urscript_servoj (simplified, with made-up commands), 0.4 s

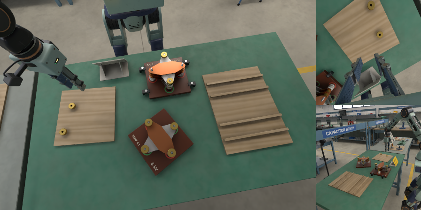R joints 14 32 -19 98 13 52 -16, 474 -240 144, 0 1 -100, -37 -93 0, 40. Torso joints 393. Base. Camera 766 32 602, -33 3 -94, 17 98 -3
servoj([0.2504, 0.5610, -0.3254, 1.7168, 0.2209, 0.9067, -0.2851])
rq_move(181)
set_torso([0.393])
set_base([0.000, 0.000, 0.0000])

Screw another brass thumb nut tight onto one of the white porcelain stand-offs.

servoj([0.4704, 0.7521, -0.1836, 1.5021, 0.1656, 0.9025, -0.9598])
